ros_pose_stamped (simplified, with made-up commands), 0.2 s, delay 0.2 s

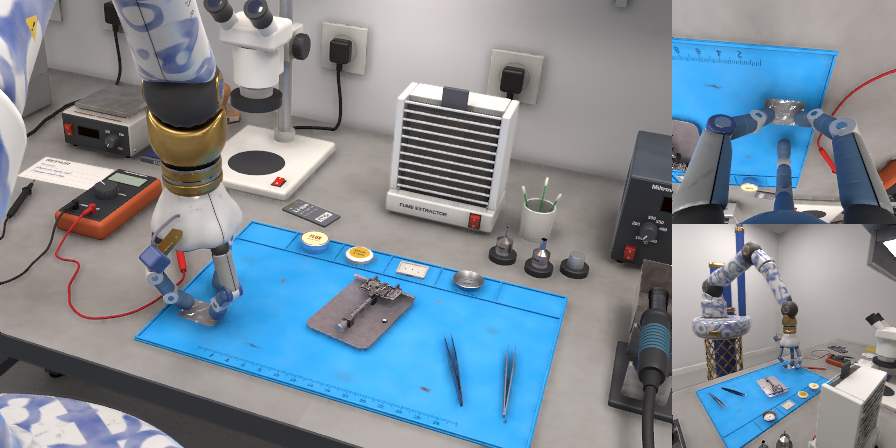R 408 403 18, 7 4 -100, -13 99 3, 36, tips 0 -20 146, 14 14 146, -32 19 147. Camera 75 -272 543, 52 69 -50, 81 -58 5
pose: {position: {x: 0.4075, y: 0.4033, z: 0.0179}, orientation: {x: -0.063, y: 0.997, z: 0.016, w: 0.037}}
gripper: {position: 0.0356}
thumb: {thumb_x: 0.0000, thumb_y: -0.0205, thumb_z: 0.1457}
index: {index_x: 0.0145, index_y: 0.0137, index_z: 0.1456}
middle: {middle_x: -0.0320, middle_y: 0.0186, middle_z: 0.1472}

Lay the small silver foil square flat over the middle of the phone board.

pose: {position: {x: 0.4064, y: 0.4020, z: 0.0157}, orientation: {x: -0.063, y: 0.997, z: 0.015, w: 0.036}}
gripper: {position: 0.0254}
thumb: {thumb_x: 0.0000, thumb_y: -0.0091, thumb_z: 0.1482}
index: {index_x: 0.0145, index_y: -0.0038, index_z: 0.1467}
middle: {middle_x: -0.0321, middle_y: 0.0187, middle_z: 0.1471}
